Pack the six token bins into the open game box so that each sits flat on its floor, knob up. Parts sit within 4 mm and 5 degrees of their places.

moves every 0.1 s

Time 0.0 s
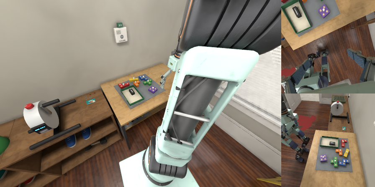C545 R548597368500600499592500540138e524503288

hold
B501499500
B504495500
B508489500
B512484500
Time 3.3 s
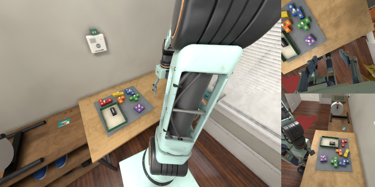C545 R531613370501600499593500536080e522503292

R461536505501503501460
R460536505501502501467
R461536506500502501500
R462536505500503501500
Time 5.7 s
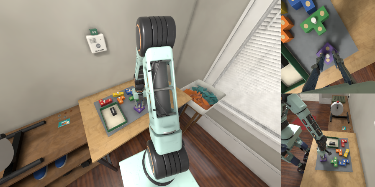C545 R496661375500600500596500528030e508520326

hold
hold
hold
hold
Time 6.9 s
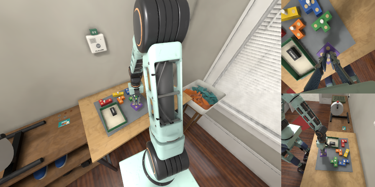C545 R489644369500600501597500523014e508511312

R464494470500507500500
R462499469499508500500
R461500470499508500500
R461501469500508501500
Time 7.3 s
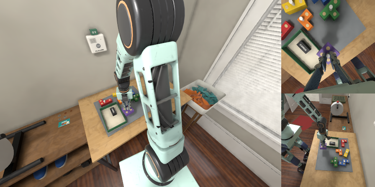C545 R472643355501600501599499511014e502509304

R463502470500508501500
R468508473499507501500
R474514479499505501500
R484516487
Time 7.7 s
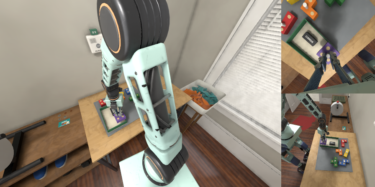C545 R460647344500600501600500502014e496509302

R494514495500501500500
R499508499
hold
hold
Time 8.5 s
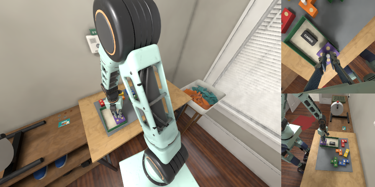C545 R459651344500600501600500502014e493511304

R501504501
R501505500
R501507499
R500511500
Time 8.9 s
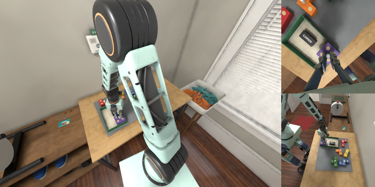C545 R459654344500600501600500502014e492512305

R499513500
R500512500
R500510500
R500506500
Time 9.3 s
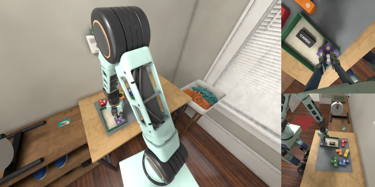C545 R459659344500600501600500502014e489515308

R500504500
R500502500
hold
hold
R500501500500501500511
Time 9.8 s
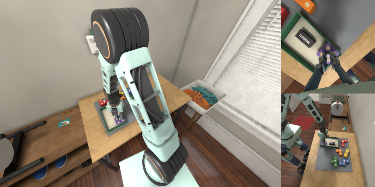C545 R459660344500600501600500502014e489515309

hold
R500500500500500500500
hold
R500500500
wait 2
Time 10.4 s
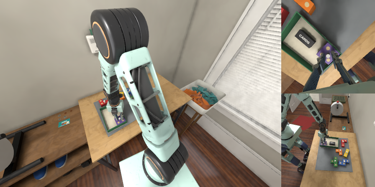C545 R459660344500600501600500501025e489515309

hold
R500491500500500500515
R500481501
R501476505
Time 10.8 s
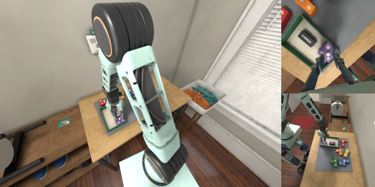C545 R459654345500600501600500501039e491513307

R502478513
R504485527
R506492541
R508498547
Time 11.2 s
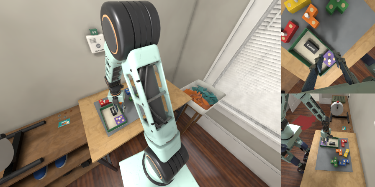C545 R461649358500600500600500501040e494513308

R508500551
R508502549500499500500
R508502549
R508502549
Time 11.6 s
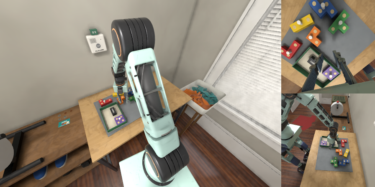C545 R464649380500600499600500502040e494520321

R508502549
R508502550
R508502550
R508502550
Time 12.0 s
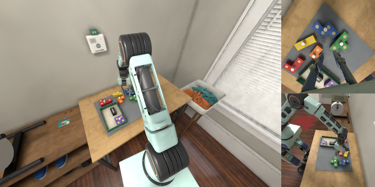C545 R468650402500600499600500502040e494530334

R507502548
R507502545
R506502539
R504501529
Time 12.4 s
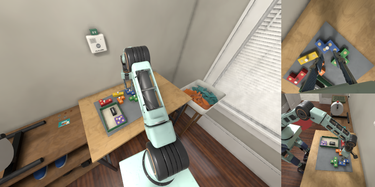C545 R470651421500600499600500502040e495544345

R502501519
R501500509
hold
R500499500
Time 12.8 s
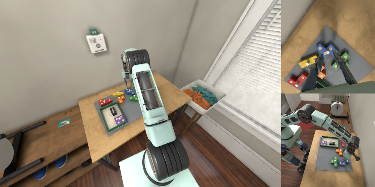C545 R471651425500600500600500502040e495548348

hold
R500500500500499500500
hold
R500504500
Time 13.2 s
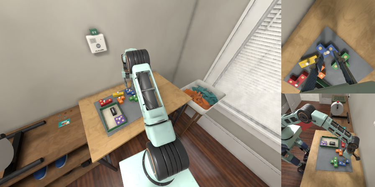C545 R471651425500600500600500503040e495548348

R500510501
R500516501
R501518501
R501517500500500500492
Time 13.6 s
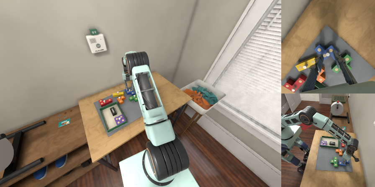C545 R471657425500600500600500503040e495551349

R500513500
R500509500
hold
hold
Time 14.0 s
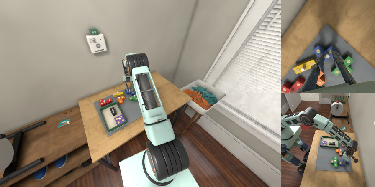C545 R471661425500600500600500503032e495553350

R500499500500500500467
hold
hold
hold
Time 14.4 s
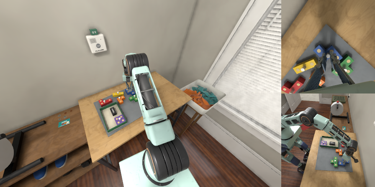C545 R471660425500600500600500503014e495553350

hold
hold
R500491500
R500480499
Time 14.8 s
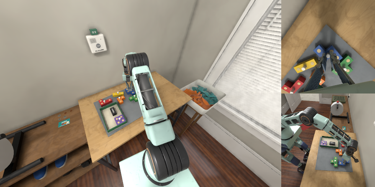C545 R471658425500600500600500503014e495552349

R498469497
R495466494
R487470483
R479479471500499500500
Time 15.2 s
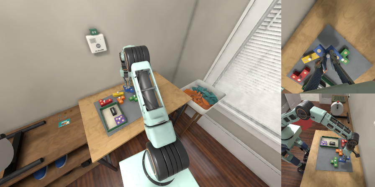C545 R467645419500600500600500503014e495544344

R473489462
R472496460499499500500
R470499458499499500500
R469499457499498500500
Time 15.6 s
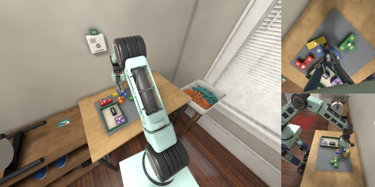C545 R455643401500600500600500505014e490533334

R469499457
R470500458499499500500
R470500457500499500500
R470500457500498500500
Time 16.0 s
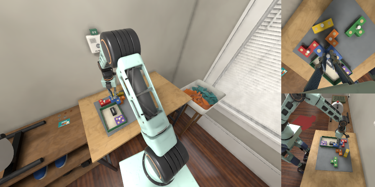C545 R442643382500600500600500507014e485526324

R469500457e491492483
R470502459499499500500
R474508462
R479513470499499500500
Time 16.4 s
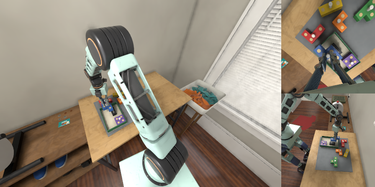C545 R430645365500600500600500509014e480523316

R486516481
R494515492
R499509498
hold
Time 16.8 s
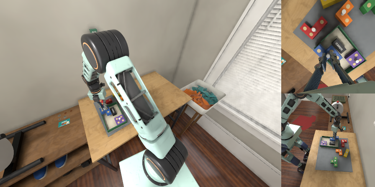C545 R427651362500600499600500509014e477526316

hold
R500501500
R500503501
R500506501
R500508501
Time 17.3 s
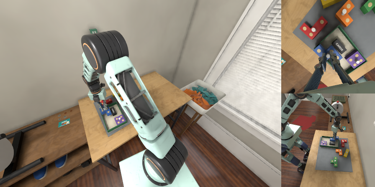C545 R427652362500600499600500509014e476526317

R500511500
R500513499
R500512500
R500510500
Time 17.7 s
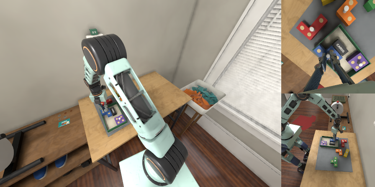C545 R427657362500600499600500509014e475529319

R500507500
R500505500
hold
hold
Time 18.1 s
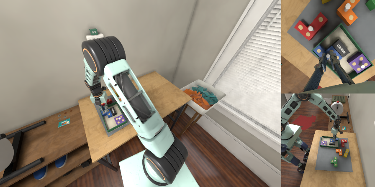C545 R427660362500600499600500509014e474530319

hold
R501500500500500500511
hold
R500500500
